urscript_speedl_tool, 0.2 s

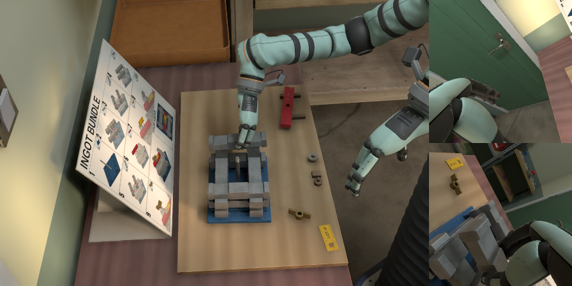R 16 834 771, -30 95 -6, -1 -7 -100, 25, tips 13 21 104, 18 58 105, 3 59 105. L 208 560 446, 0 100 0, 84 0 54, 81, tips 13 10 103, 18 -89 104, 3 -90 105. Base. Camera 962, -4 74 67, 100 5 0

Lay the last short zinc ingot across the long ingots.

speedl(in_tool([0.013, -0.006, 0.056, 0.00, 0.00, 0.00]), a=5) # right
rq_move(223) # right
set_thumb([0.000, 0.000, 0.000]) # right
set_index([0.000, 0.000, 0.000]) # right
set_middle([0.000, 0.000, 0.000]) # right
speedl(in_tool([0.000, 0.000, 0.000, 0.00, 0.00, 0.00]), a=5) # left
rq_move(0) # left
set_thumb([0.000, 0.000, 0.000]) # left
set_index([0.000, 0.000, 0.000]) # left
set_middle([0.000, 0.000, 0.000]) # left
set_base([0.000, 0.000, 0.00])
